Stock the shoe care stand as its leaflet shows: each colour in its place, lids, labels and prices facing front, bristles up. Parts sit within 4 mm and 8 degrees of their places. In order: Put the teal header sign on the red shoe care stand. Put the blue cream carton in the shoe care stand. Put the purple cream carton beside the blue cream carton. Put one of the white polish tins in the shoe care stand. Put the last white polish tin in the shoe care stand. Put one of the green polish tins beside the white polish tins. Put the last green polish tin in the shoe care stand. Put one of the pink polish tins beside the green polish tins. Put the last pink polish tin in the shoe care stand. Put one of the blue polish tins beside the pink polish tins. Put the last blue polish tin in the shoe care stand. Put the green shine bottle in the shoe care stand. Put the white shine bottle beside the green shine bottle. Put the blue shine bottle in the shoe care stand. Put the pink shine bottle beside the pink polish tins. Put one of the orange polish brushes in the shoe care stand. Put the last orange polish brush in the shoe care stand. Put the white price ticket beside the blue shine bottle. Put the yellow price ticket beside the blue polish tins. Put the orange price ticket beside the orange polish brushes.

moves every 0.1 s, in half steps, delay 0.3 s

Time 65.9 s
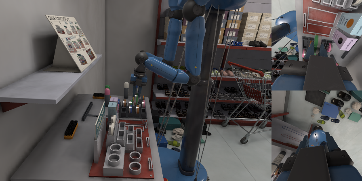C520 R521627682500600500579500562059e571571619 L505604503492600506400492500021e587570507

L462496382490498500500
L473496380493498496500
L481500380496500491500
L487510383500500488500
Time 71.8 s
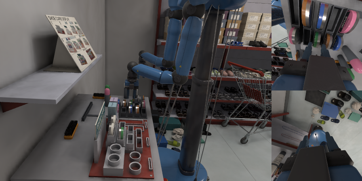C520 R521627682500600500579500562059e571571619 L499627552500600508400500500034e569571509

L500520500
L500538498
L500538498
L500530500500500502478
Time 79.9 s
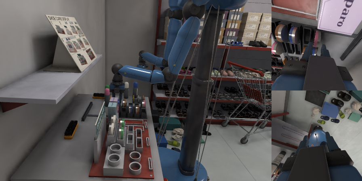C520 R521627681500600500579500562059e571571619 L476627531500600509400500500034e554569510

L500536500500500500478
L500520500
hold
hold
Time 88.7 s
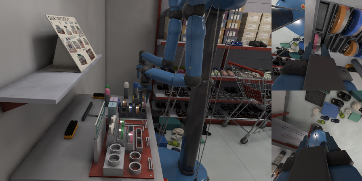C520 R521627682500600500579500562059e571571619 L522635552500600509400500500034e585570498

hold
hold
hold
L500490500
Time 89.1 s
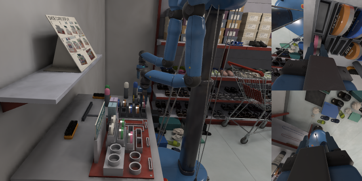C520 R521627681500600500579500562059e571571619 L522637552500600509400500500021e585570498

L500472500
L502458500
L502452498
L495448493
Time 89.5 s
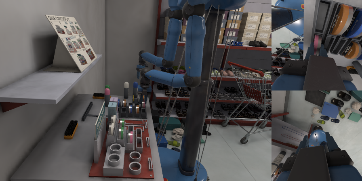C520 R521627682500600500579500562059e571571619 L522635552500600509400500500021e585570498

L485440483
L471438463498500498500
L455442438496500497500
L445456418495500497500
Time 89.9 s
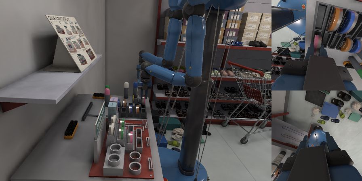C520 R521627682500600500579500562059e571571619 L521624551500600509400500500021e586570498

L444474405
L450490396494500499500
L457498389
L466504387496500499500
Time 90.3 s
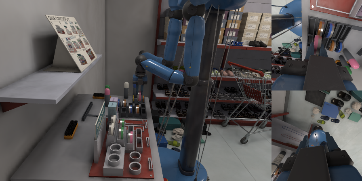C520 R521627682500600500579500562059e571571619 L510612534502600507400502500021e582571504

L472504386496500501500
L479502383494500501500
L485500383
L489498382496500501500
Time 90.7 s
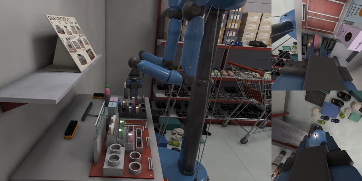C520 R521627681500600500579500562059e571571619 L502612509502600505400502500021e579571506

L495496381495500503500
L501496386495500503500
L505502393496500501500
L503516413496500501500
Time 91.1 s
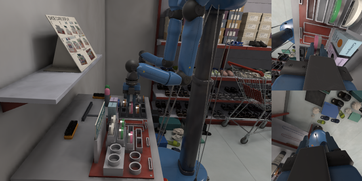C520 R521627682500600500579500562059e571571619 L499612483501600503400501500021e573571506

L504534442
L502542470
L500538490
L500526498498500500500
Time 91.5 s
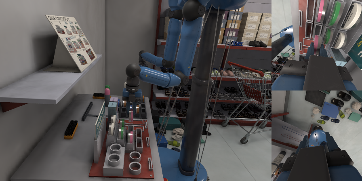C520 R521627681500600500579500562059e571571619 L500615464500600501400500500021e569571503

hold
hold
L500500500
hold
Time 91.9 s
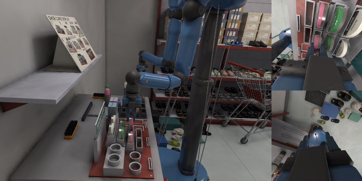C520 R521627682500600500579500562059e571571619 L500621463500600500400500500021e569571503

L500502500
L500504500
L502510498
L502518498
L500524500
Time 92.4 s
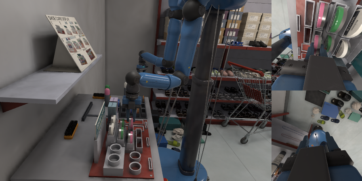C520 R521627681500600500579500562059e571571619 L500622463500600500400500500021e569571503

L500528500
L500528500
L500524500
L500516500
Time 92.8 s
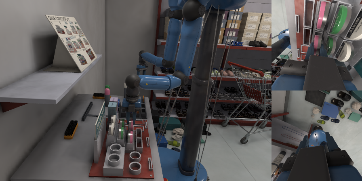C520 R521627681500600500579500562059e571571619 L501627463500600500400500500021e569571503

L500508500
hold
hold
L500502500500500500510
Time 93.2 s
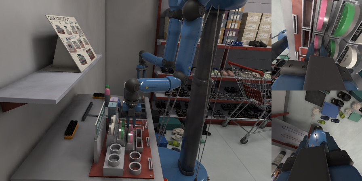C520 R521627682500600500579500562059e571571619 L500631463500600500400500500021e569571503

hold
hold
hold
L500500500
hold
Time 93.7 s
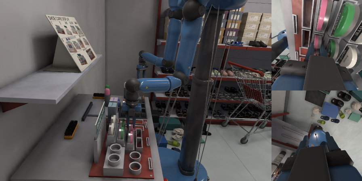C520 R521627682500600500579500562059e571571619 L501631463500600500400500500030e569571503

L500484500
L500458500
L501436506
L499426516
